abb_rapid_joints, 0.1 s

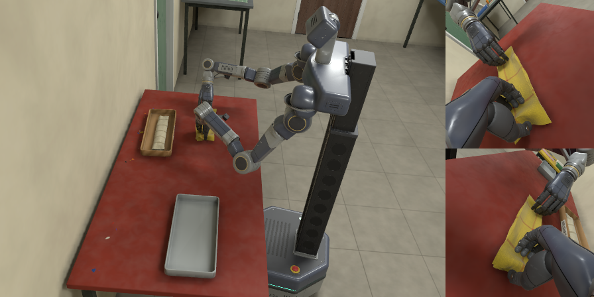R joints 36 61 -53 41 81 -99 -105, 539 -274 16, 0 3 -100, -22 98 3, 34, tips 15 20 125, 21 69 125, 4 70 125, -12 69 122, -28 70 109. L joints 1 36 -33 76 46 -78 -44, 491 -54 16, 1 -2 -100, -21 98 -2, 35, tips 15 -20 124, 21 -70 125, 4 -70 125, -13 -70 122, -27 -74 109. Torso joints 532. Base. Camera 122 1508 1135, 14 -79 -60, -97 -23 8
T_ROB_R: MoveAbsJ [36.4,60.6,-52.7,41.0,80.9,-99.4,-105.1], vmax, fine, tool0;
T_ROB_R: g_MoveTo 34.0;
T_ROB_R: Set_thumb [15.4,20.3,124.6];
T_ROB_R: Set_index [21.2,69.1,125.3];
T_ROB_R: Set_middle [4.1,69.6,125.4];
T_ROB_R: Set_ring [-12.3,69.4,121.7];
T_ROB_R: Set_little [-27.6,69.8,109.0];
T_ROB_L: MoveAbsJ [0.7,36.0,-32.7,75.6,46.0,-78.2,-44.3], vmax, fine, tool0;
T_ROB_L: g_MoveTo 34.9;
T_ROB_L: Set_thumb [15.3,-20.2,124.3];
T_ROB_L: Set_index [20.7,-70.1,125.4];
T_ROB_L: Set_middle [4.2,-70.2,125.1];
T_ROB_L: Set_ring [-12.5,-70.0,121.6];
T_ROB_L: Set_little [-27.1,-73.6,109.1];
Set_torso [531.7];
Set_base [0.0,0.0,0.0];

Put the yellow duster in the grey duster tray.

T_ROB_R: MoveAbsJ [36.3,60.3,-52.7,41.5,80.6,-99.1,-104.5], vmax, fine, tool0;
T_ROB_R: g_MoveTo 24.8;
T_ROB_R: Set_thumb [15.4,25.7,124.6];
T_ROB_R: Set_index [21.2,64.2,125.3];
T_ROB_R: Set_middle [4.1,64.6,125.4];
T_ROB_R: Set_ring [-12.3,64.4,121.7];
T_ROB_R: Set_little [-27.6,64.8,109.0];
T_ROB_L: MoveAbsJ [0.1,36.3,-32.8,74.8,45.9,-77.9,-44.2], vmax, fine, tool0;
T_ROB_L: g_MoveTo 26.8;
T_ROB_L: Set_thumb [15.3,-24.2,124.3];
T_ROB_L: Set_index [20.6,-65.1,125.4];
T_ROB_L: Set_middle [4.2,-65.1,125.1];
T_ROB_L: Set_ring [-12.5,-65.0,121.6];
T_ROB_L: Set_little [-27.1,-68.5,109.1];
Set_base [0.1,0.0,0.0];
